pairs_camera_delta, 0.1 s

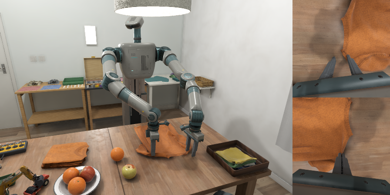R 42 345 1111, 0 95 32, 13 31 -94, 2. L 281 345 1139, -4 91 41, -46 -38 81, 47. Base. Camera 712, 0 -95 -32

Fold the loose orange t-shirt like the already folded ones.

R: position x=+1 y=+0 z=+0 rotation rx=+0.0 ry=-0.1 rz=+0.0 grip=-2 | L: position x=+0 y=-25 z=-2 rotation rx=-1.9 ry=-6.6 rz=-3.3 grip=+3 | base forward=+0 left=+0 turn_left=+0.0
